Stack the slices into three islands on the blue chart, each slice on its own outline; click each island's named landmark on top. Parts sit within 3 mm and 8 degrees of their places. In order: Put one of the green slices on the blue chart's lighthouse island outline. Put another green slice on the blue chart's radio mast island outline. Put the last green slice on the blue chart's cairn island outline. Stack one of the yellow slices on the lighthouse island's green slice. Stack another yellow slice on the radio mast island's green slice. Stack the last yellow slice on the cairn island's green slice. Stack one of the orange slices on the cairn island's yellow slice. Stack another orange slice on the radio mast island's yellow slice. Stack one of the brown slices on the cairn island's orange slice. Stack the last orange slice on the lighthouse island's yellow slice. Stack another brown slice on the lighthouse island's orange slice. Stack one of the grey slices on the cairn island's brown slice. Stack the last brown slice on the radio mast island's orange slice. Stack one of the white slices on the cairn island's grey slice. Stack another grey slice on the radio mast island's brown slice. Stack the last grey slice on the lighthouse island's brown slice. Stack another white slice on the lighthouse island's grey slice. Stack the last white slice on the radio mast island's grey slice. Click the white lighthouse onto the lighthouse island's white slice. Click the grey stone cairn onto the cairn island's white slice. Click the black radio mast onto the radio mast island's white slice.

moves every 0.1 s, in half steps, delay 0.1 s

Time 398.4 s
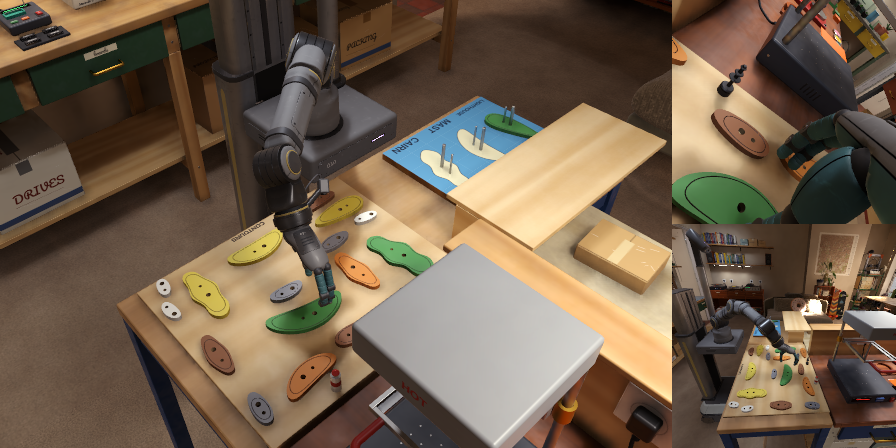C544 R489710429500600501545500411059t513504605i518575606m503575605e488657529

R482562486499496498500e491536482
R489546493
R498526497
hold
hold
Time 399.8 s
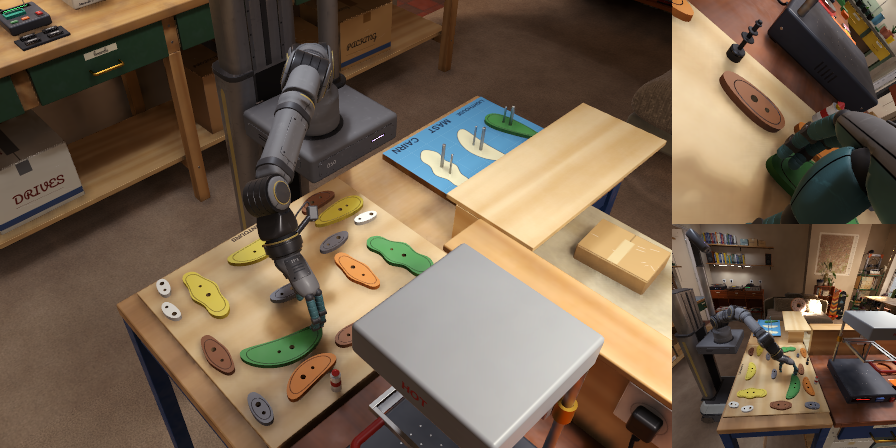C544 R486722427500600500547500412059t513504605i518575606m503575605e485664525

R500464500t500504500i500498500m500498500
R500438500t500501500i500499500m500499500
R501424502t500506500i500497500m500498500
R501424502t500498500i500501500m500501500
R500434500t500498500m500501500
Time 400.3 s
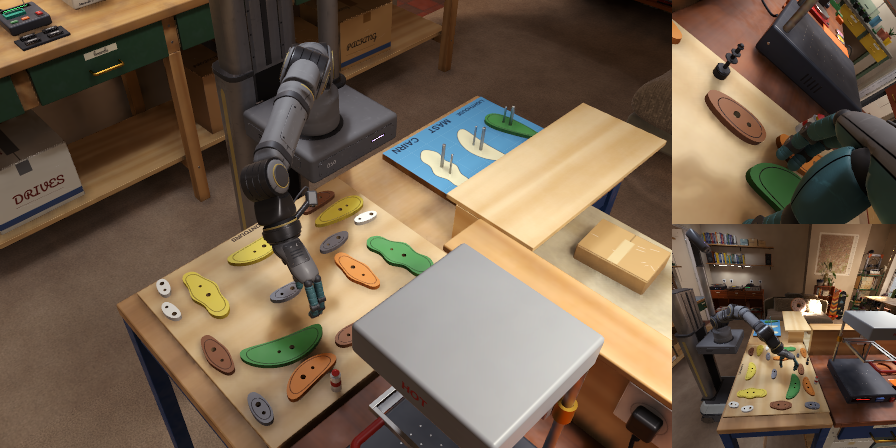C544 R486711427500600500547500412053t513508605i518573606m503573605e485662526

R500452500
R500468500
R500484500
hold
hold
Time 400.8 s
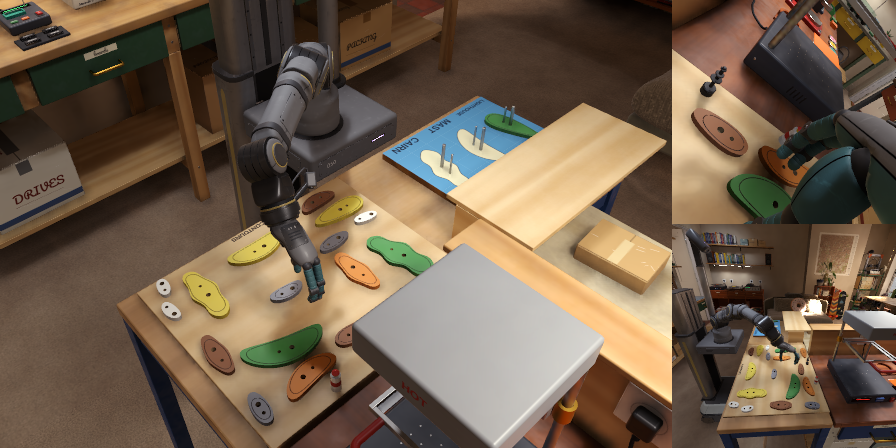C544 R486703427500600500547500412057t513505605i518574606m503574605e483662526

hold
B500496500
B499484500
R499500498 B499468500
B498454500
B498448500
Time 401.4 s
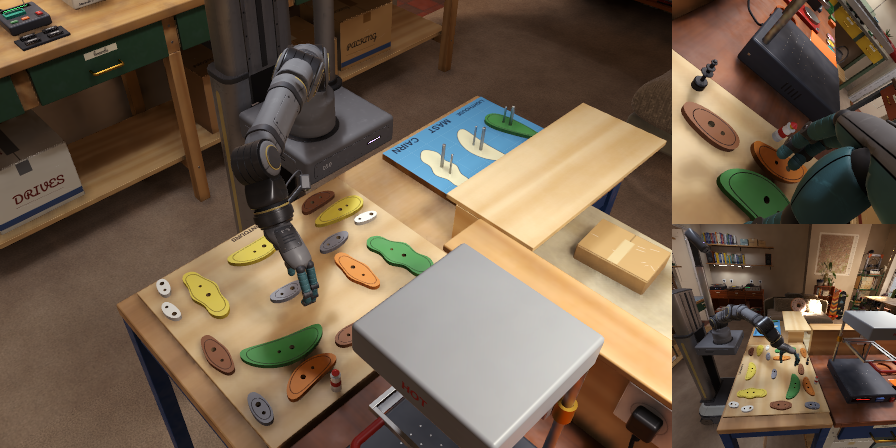C544 R481702424500600500547500412057t513505605i518574606m503574605e478662522

B498449500
B499458500
B499473500
hold
hold
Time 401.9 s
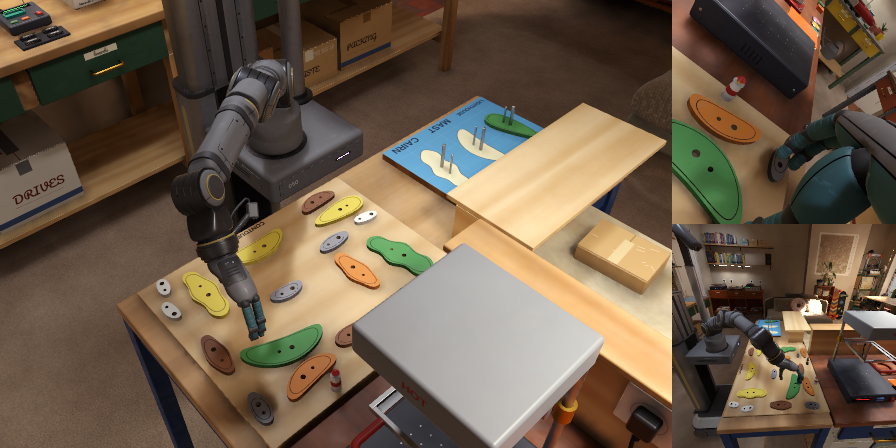C544 R462703408501600500547500412057t513505605i518574606m503574605e461662507

hold
hold
hold
hold
hold
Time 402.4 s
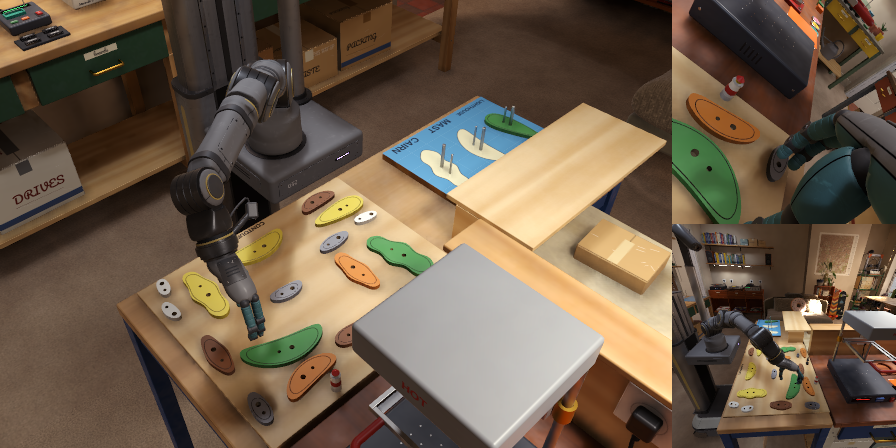C544 R463703409500600500547500412057t513505605i518574606m503574605e461662507

R513514500500506500500
R526530500500510500500
R544556501500516500500
R550570502500520500500
R548574500500520500500
R538566501500516500500
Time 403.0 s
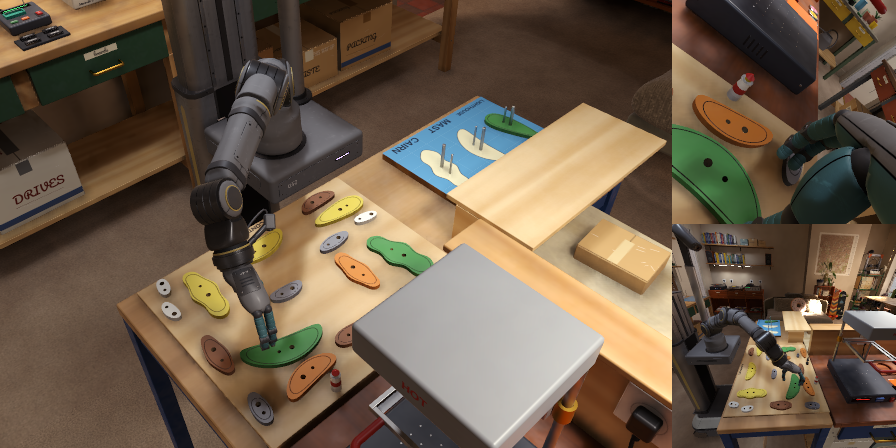C544 R469711409501600500540500408057t513505605i518574606m503574605e466660509

R527550499500510500500
R518534501500506500500
hold
R504506502500502500500
R500500500
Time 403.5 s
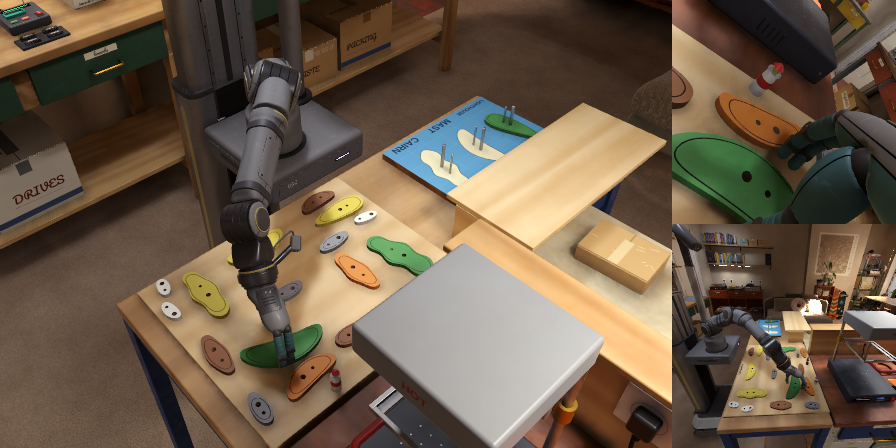C544 R475721409501600500532500405057t513505605i518574606m503574605e471660509

hold
hold
R500510500
R502520499498498501500
R502520499
R502514499t500501500i500499500m500497500
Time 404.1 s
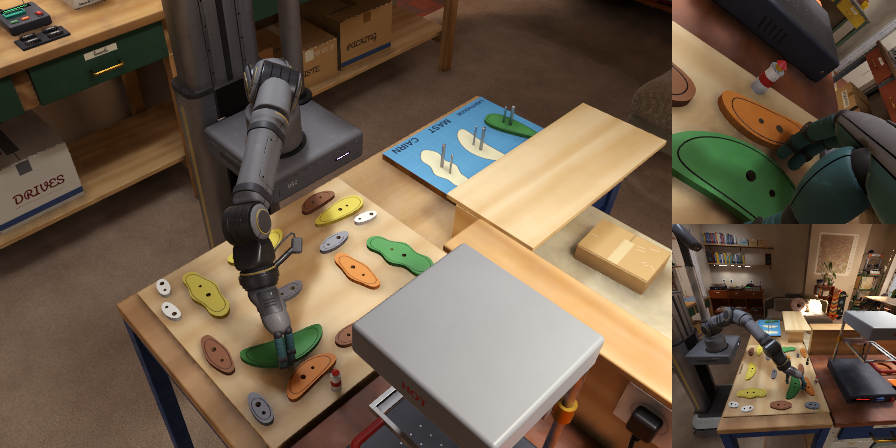C544 R475723409500600500532500405057t513505605i518574606m503574605e471661509

R500506500t500504500i500496500m500495500
Rm500495500
Ri500496500m500495500
R500500500t500503500i500496500m500499500
Rt500499500i500500499
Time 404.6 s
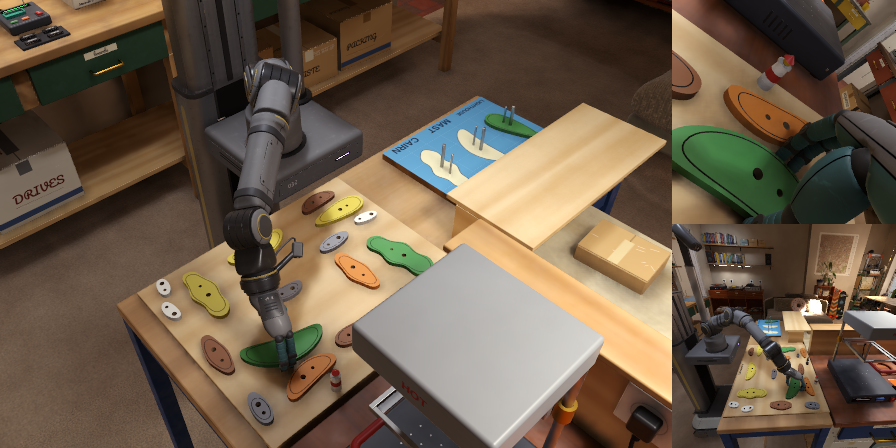C544 R475725408500600499532499405050t513508605i518571606m503570605e471661509

Rt500507500i500497500m500498500
Rt501515498i500492499m500494499
R500496500t501521497i499488499m500492499
R500480500
R500456500501500502500t501521496i499486498m500490498
R500428500
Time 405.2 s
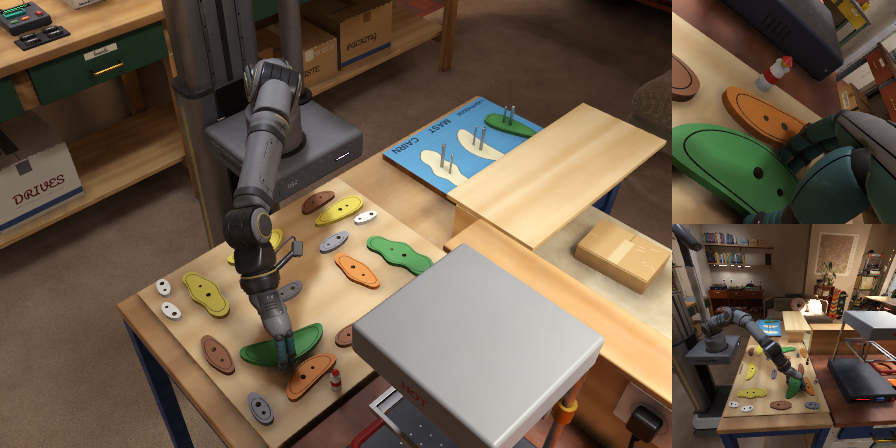C544 R475723408500600499532499405046t513510605i517569605m503569605e471661509

R500412500m501490498
R500412500
R500424500
R500446500
R500462500t500519497m500491498
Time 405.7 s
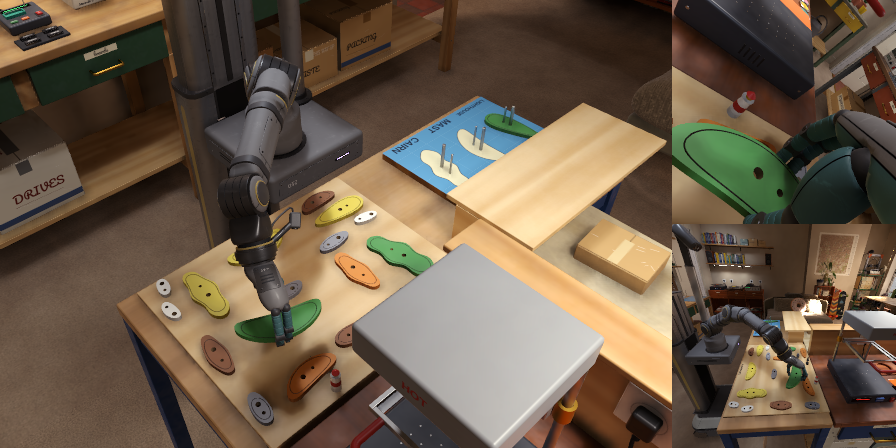C544 R475706408499600500532500405046t513510604i517569605m503568605e471658510

R500480500i500488499
Rt500518498m500492499
R500496500i500489499
Rt500517498
Rt500518498
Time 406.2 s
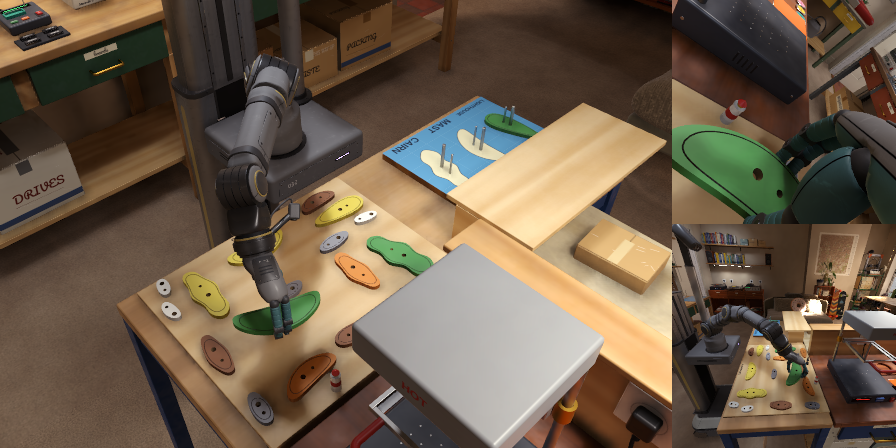C544 R475703409499600500532500405047t513509605i518568605m503568606e470658510

Rt500519497 B500501500
B497507500
B493520500
B487534500
B483546500
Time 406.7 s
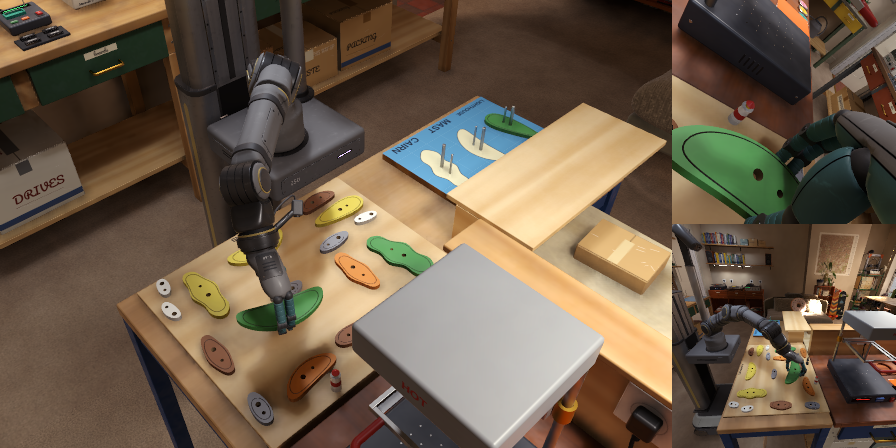C544 R477703413500600500532500405046t512509604i518568605m503568606e472658514

B480553500
B479557500
B479556500
B480552500
B484543500
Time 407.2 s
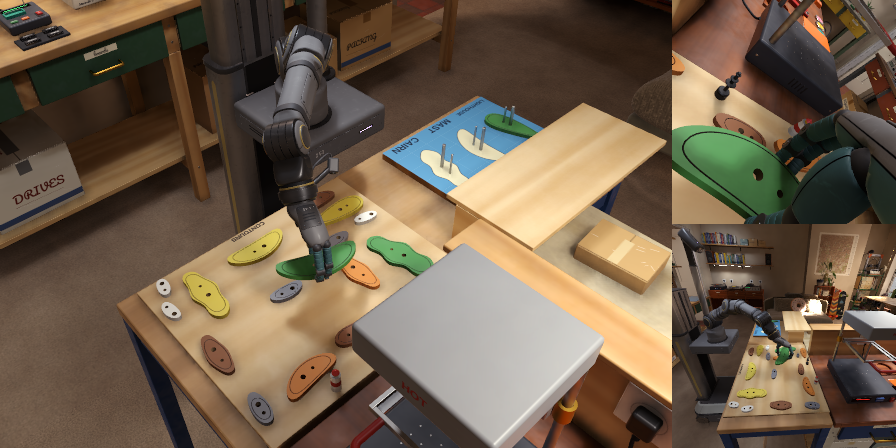C544 R493703442499600500532500405046t512509604i518568605m503568606e488658544

B488532500
B494517499
hold
R496502495502500499500
hold
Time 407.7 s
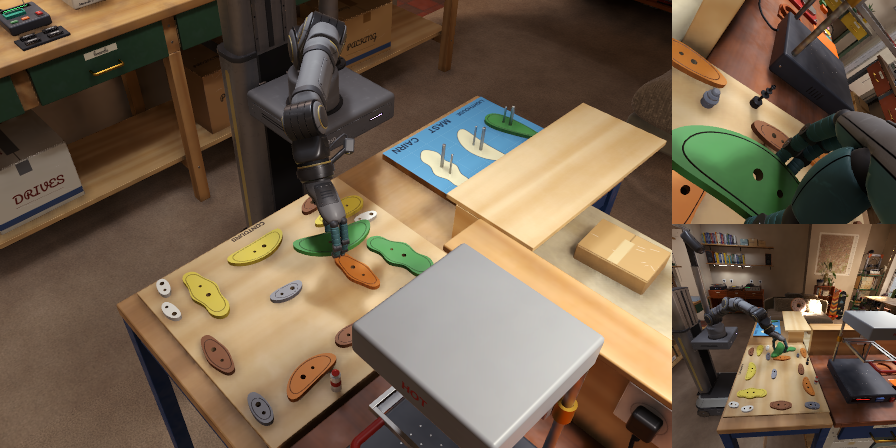C544 R497703450499600500532500405046t512509604i518568605m503568606e492658552

R501498502
hold
Rt502519497m501492498
hold
hold
R506498508500504500500
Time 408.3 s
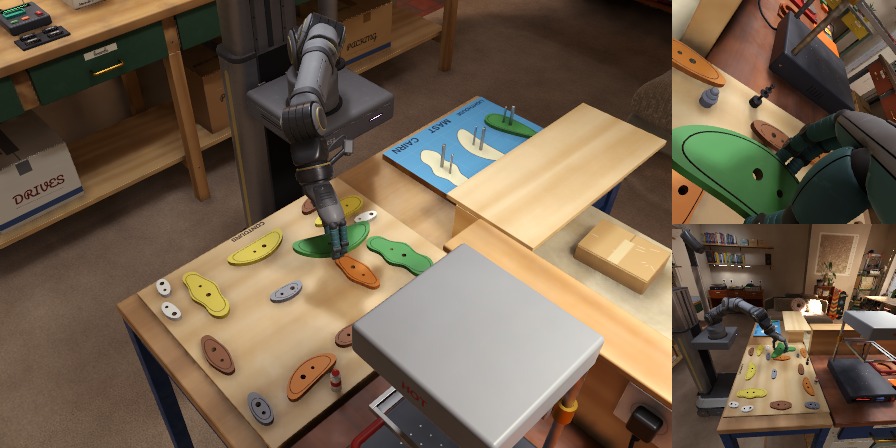C544 R497703450500600500532500405046t513509604i518568605m504568605e492658552

R515498519500508500500
R531498537498514501500
R544500554498520501500
R559500573500526500500
R568500584500532500500
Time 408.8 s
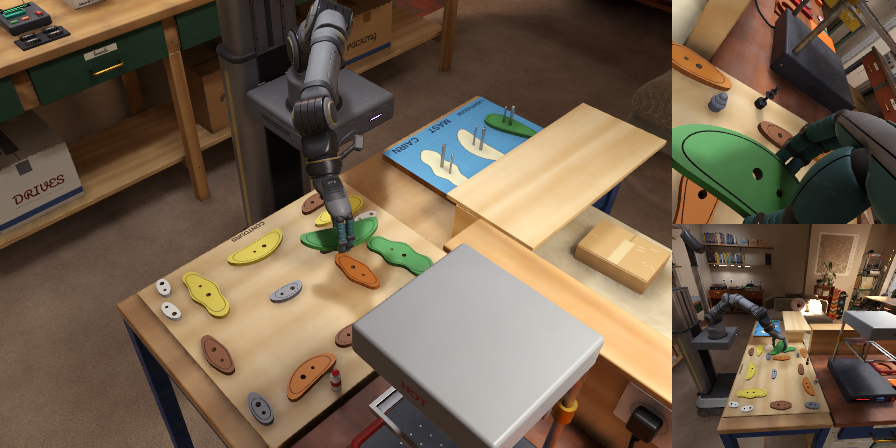C544 R503703456499600500523500403046t513509604i518568605m504568605e500648561

R570498587500534500500
R569498586500534500500
R567500583500532500500
R565500581503530500500
R567500580503530500500
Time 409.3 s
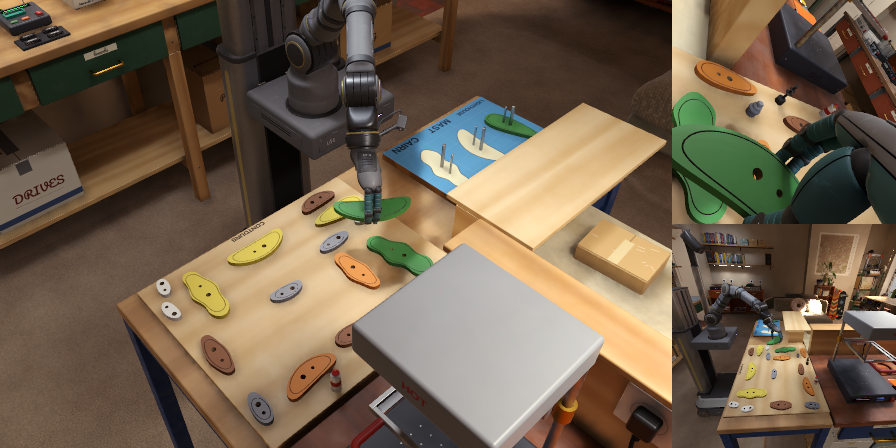C544 R516703473500600499501499400046t513509604i518568605m504568605e509640576

R567500580503530500500e555500574
R569500583500532500500e556506578
R573500588500534500500
R578498594500536500500
R584500602500540500500
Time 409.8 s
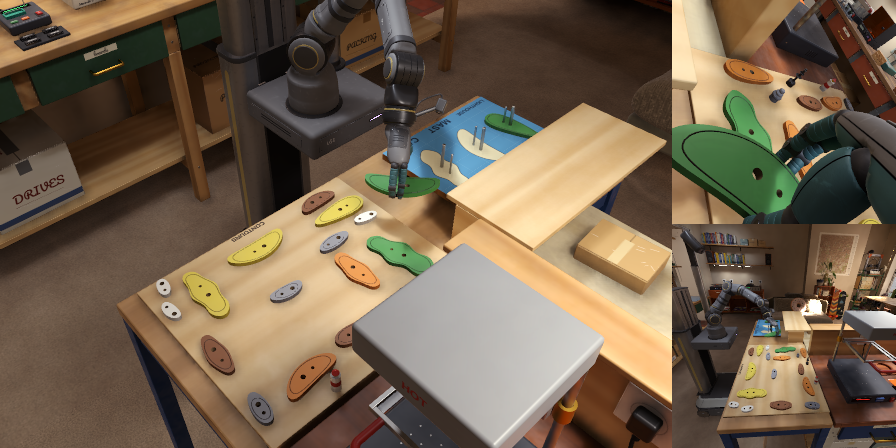C544 R531703491500600500478500402046t513509604i518568605m504568605e521639593

R592500609500542500500
R598500616501546502500
R602500621501548502500
R604500624501548502500
R602502621502546499500
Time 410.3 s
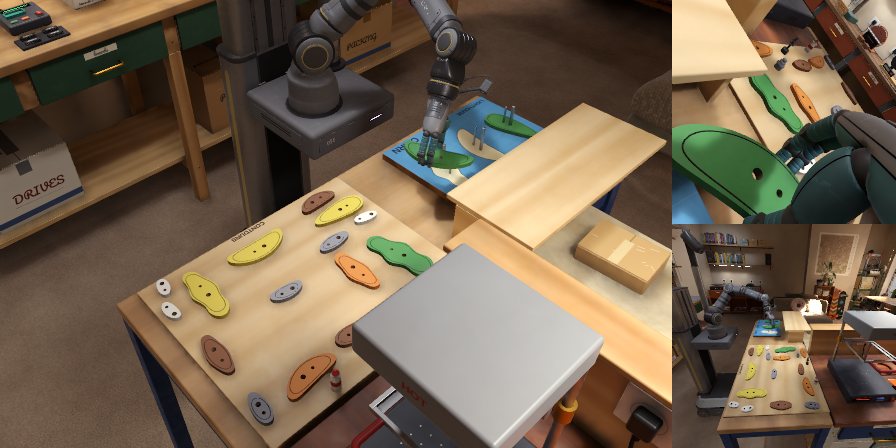C544 R551703514500600499448499414046t513509604i518568605m504568605e531647610

R595502616502544499500
R585504603503540500500
R575504591503536500500
R563506575503528500500
R549510560503522500500e520532500
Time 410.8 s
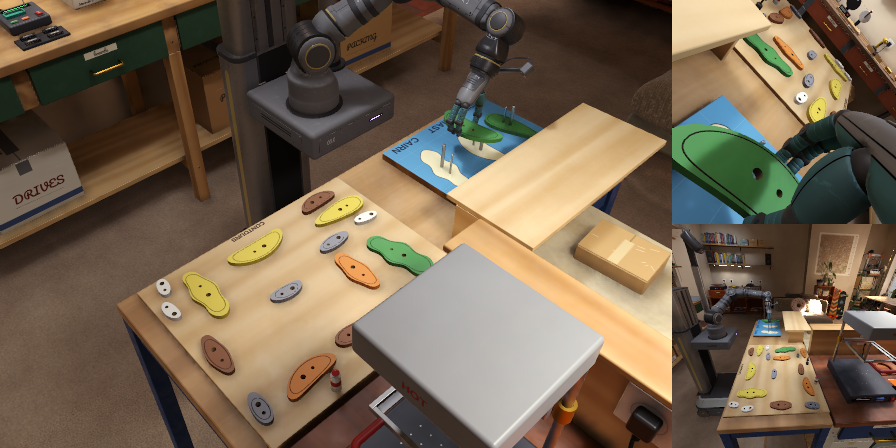C544 R572703540499600499422499437046t513509604i518568605m504568605e539657617

R536514543503516500500
R521514527502512499500
R510510513502506499500
Rt500518498m500492498
hold
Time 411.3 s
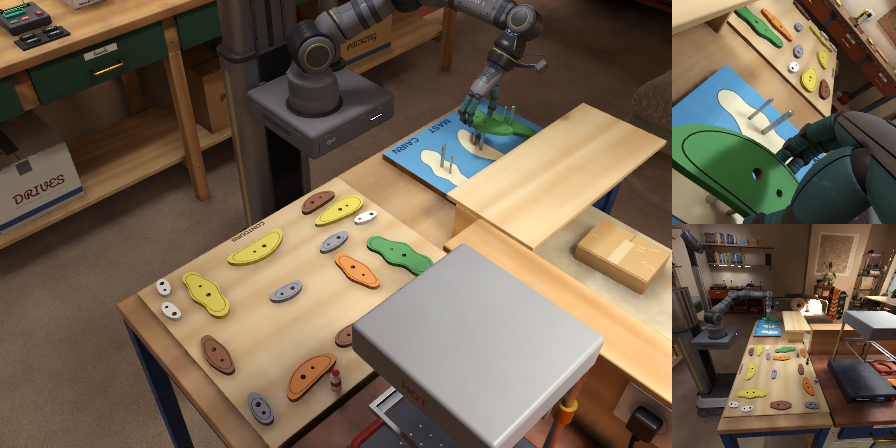C544 R578705548499600499416499445046t513509604i518568605m504568605e541661617

hold
Rt500520497i500489499
Rt501522497i500488499
Rm500492498
hold
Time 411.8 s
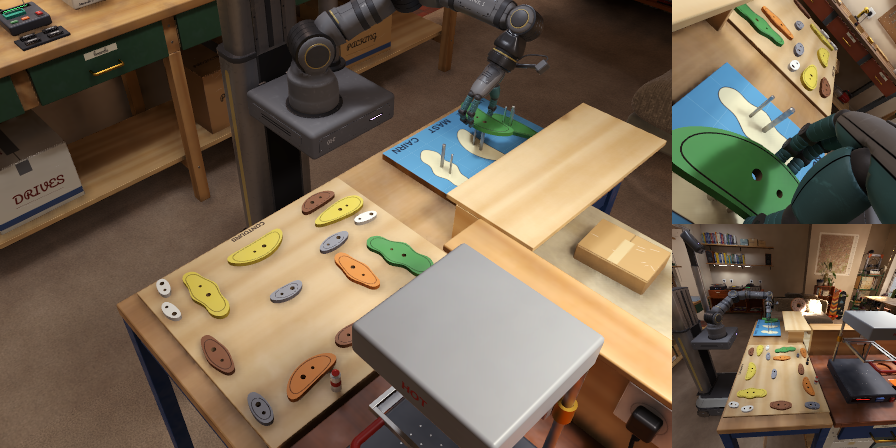C544 R579705548499600500416499445046t513509605i518568606m503568605e541661617

R499498496
hold
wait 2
R499500498
R499502498499500498500
R499504498498500497500
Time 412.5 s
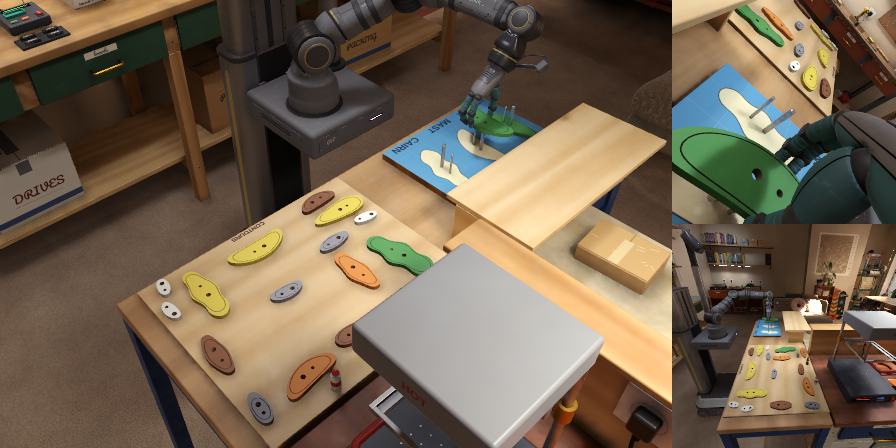C544 R579705547499600500416499445046t513509605i518568606m503568605e541661617

R499508498
R497510500
R496514498
R499514498
R499514498
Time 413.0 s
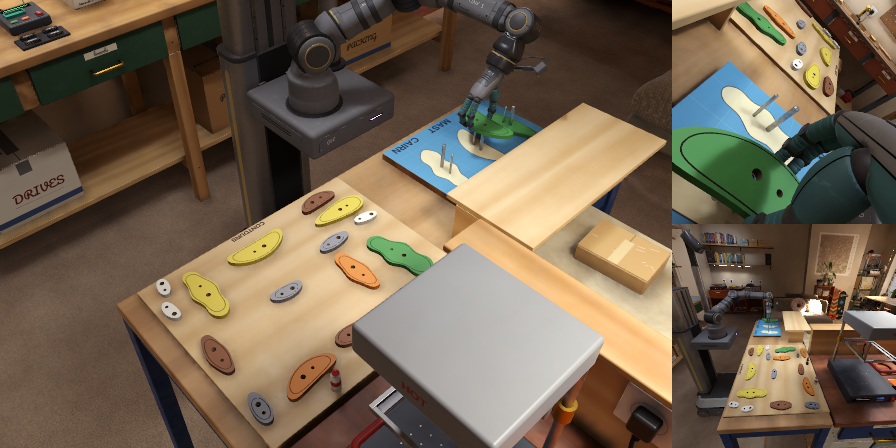C544 R579708547501600499416500445046t513509605i518568606m503568605e541661618

R499512498
hold
hold
R499500498
hold
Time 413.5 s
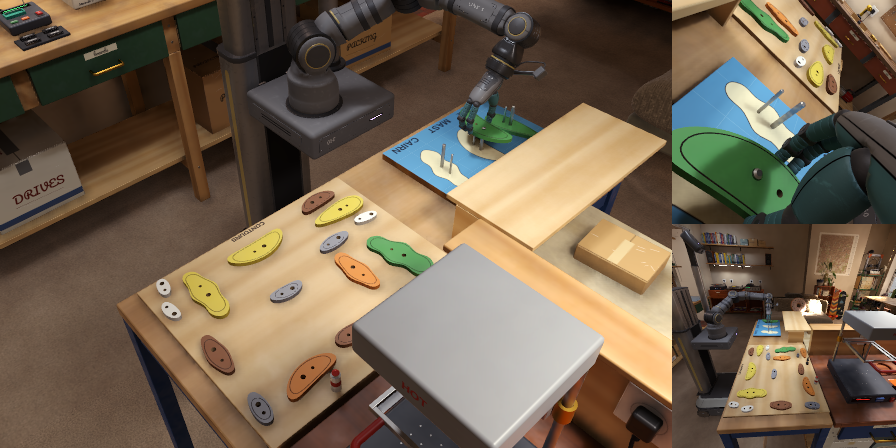C544 R579710547501600499416500445046t513509605i518568606m503568605e541662618

hold
R499514498
R499530498
R499548498
R499556498
R499552498
R499538498
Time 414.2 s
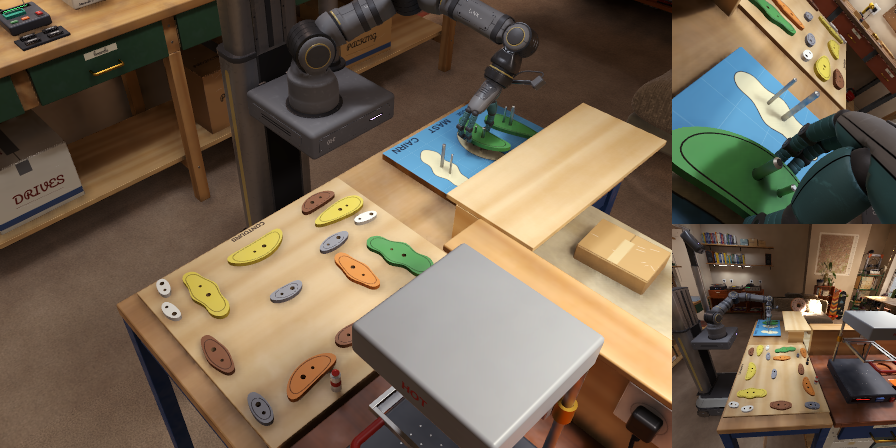C544 R579717547501600499416500445046t513509605i518568606m503568605e542664619

R499520498
hold
hold
hold
Rt501516498i499490499m500493499
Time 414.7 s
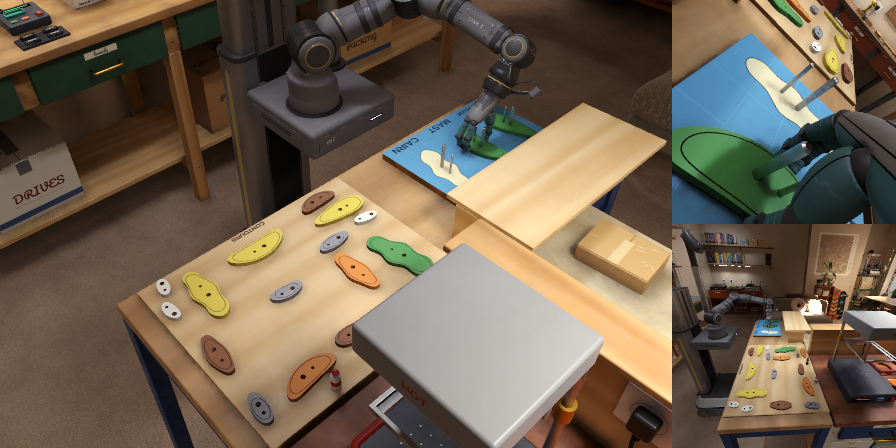C544 R579722547501600499416500445046t513509605i518568606m503568605e543666619

Rt500506500i500497500m500498500
Rt500499500i500501500m500501500
Rt500499500i500501500m500501500
Rt500499500i500502500m500502500
Rt500498500i500502500m500502500
R499496498t500497500i500504500m500504500
R499478498t500495500i500505500m500506500
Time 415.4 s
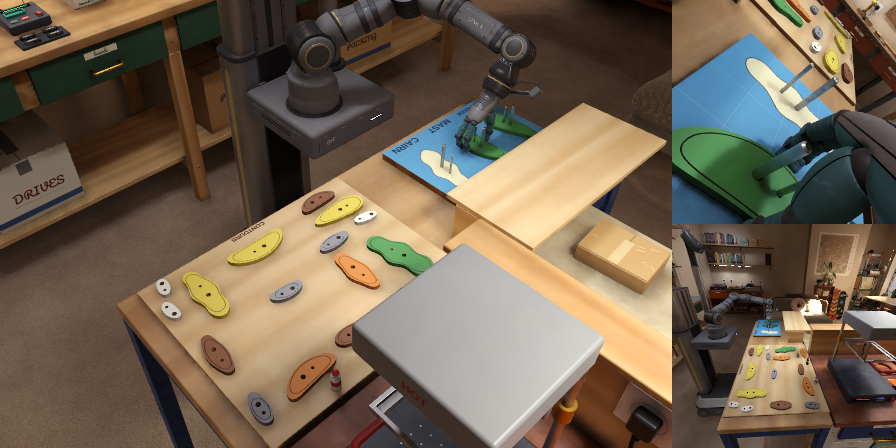C544 R579722547501600499416500445052t513506605i518571606m503571605e543666619

R498450497t500497500
R494412492
R487388477500498500500t500497500i500504500m501503500
R465408441501492502500e486468473
R440446400501486502500e492476463
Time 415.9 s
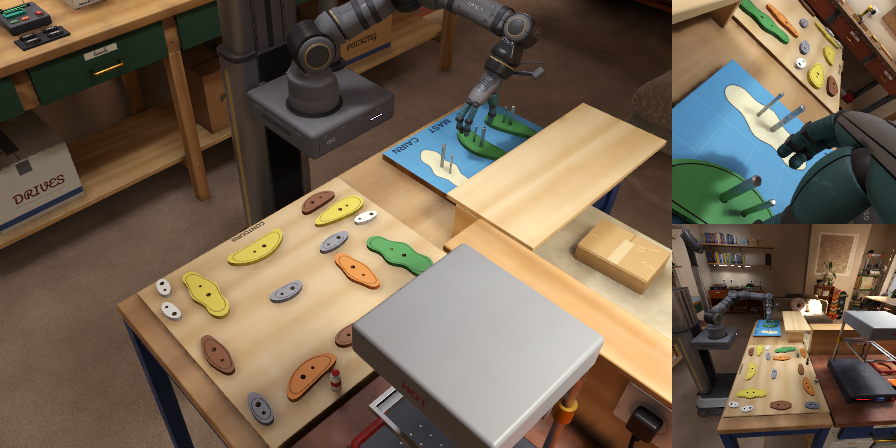C544 R577705544501600499417500444065t513501605i518578606m504578605e540660616

R422482370501482502500m500501500
R417496360500480500500
R415500358500478500500
R415500358500478500500
R415500358500478500500
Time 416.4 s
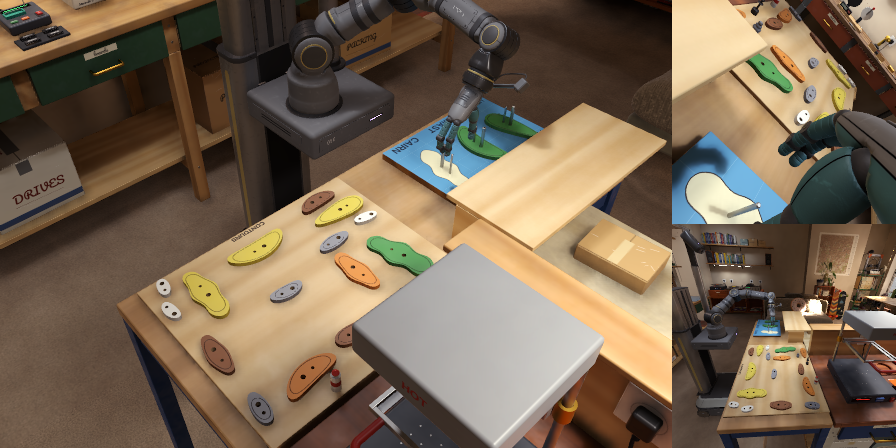C544 R559703515500600500426500433066t513500605i518579606m504578605e539656604

R415502358500480500500
R415508358500480500500
R415514358499480498500
R418524361497480500500
R421532366497480500500e469532398
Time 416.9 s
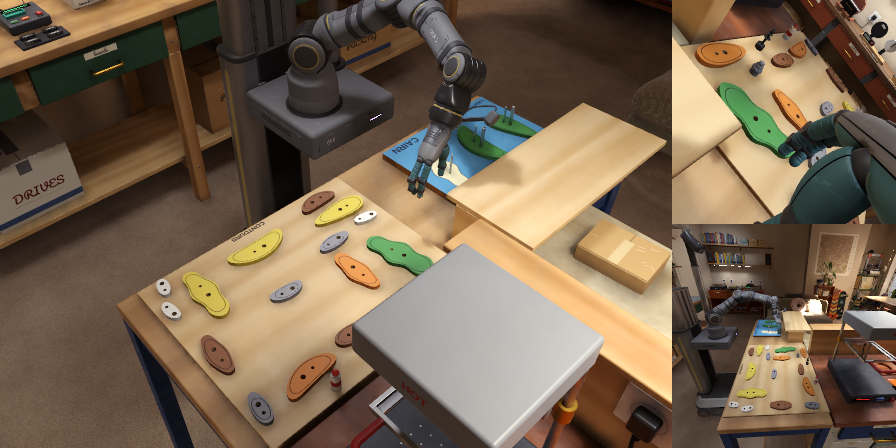C544 R541705485500600501437500422066t513500605i518579606m504578605e533656583

R432546383499482498500
R441556401500484500500
R458562429
R473564452499492498500
R486554475499496498500
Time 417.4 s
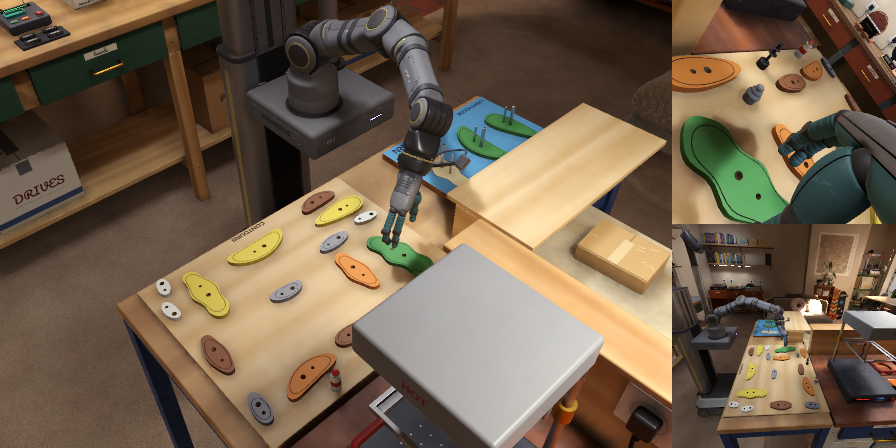C544 R529715467499600501445500417066t513500605i518579606m504578605e528663568

R493540488
R496522495
hold
hold
hold
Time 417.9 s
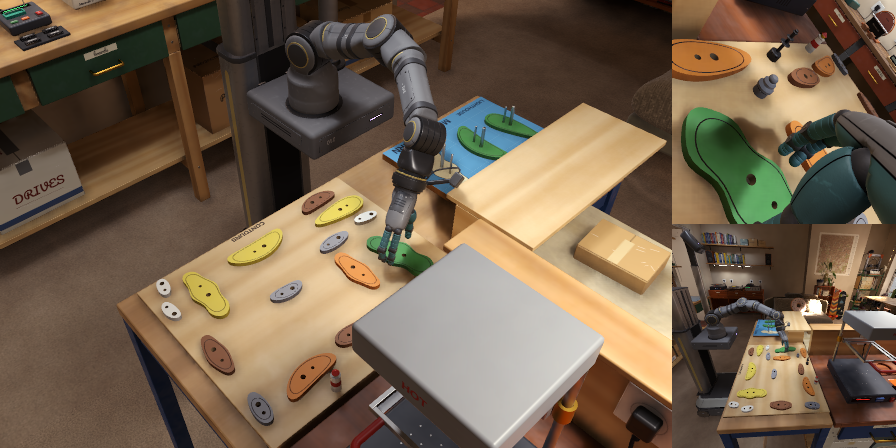C544 R528721464500600500446500416066t513500605i518579606m504578605e527667565

R500500500
hold
R500500500
R501500502
hold
R500500500
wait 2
R500510500
R499518498
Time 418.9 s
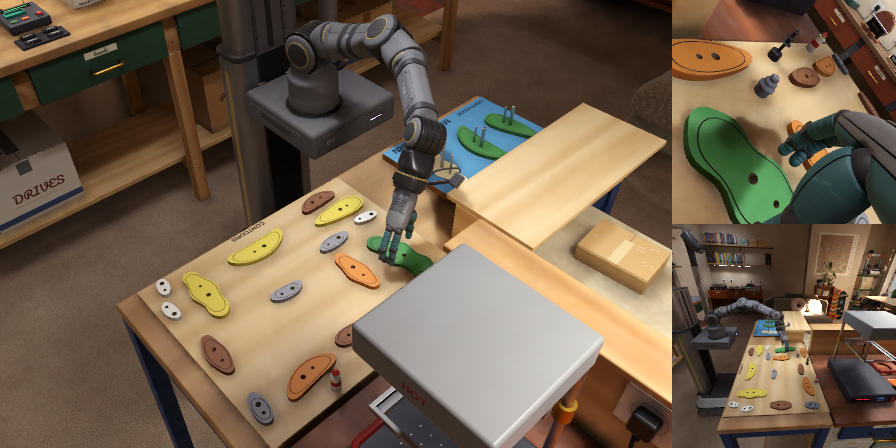C544 R528722464500600500446500416066t513500605i518579606m504578605e528667565

R499520498
Rt500502500i500499500m500497500
R500506500t500504500i500493500m500495500
Ri500497500
R500502500t500504500i500497500m500495500
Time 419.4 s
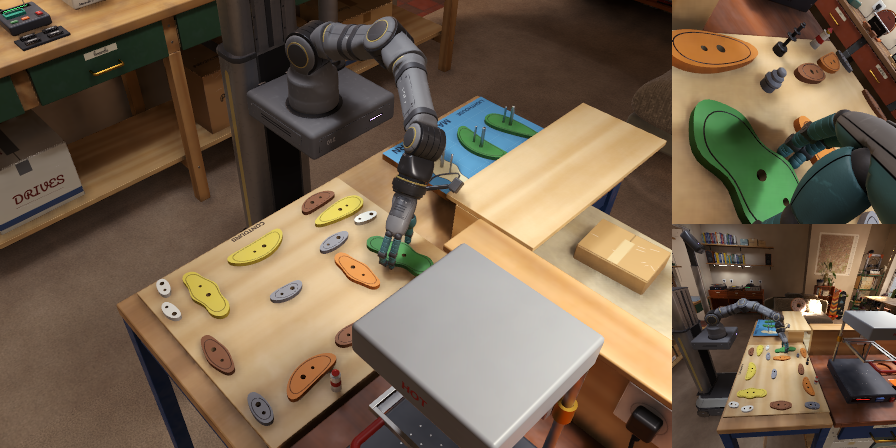C544 R528725464500600500446500416058t513503605i518575606m504574605e528668565

Rt500504500i500497500m500496500
Rt500504500
Rt500499500i500502500m500499500
Rt500507500i500497500m500497500
R500496500t501515499i499491499m500494499
R500478500t501521498i499487499m500492499
R500450500500498500500
R504408502500492500500t501522497i500486499m500490499
R513380507500482500500
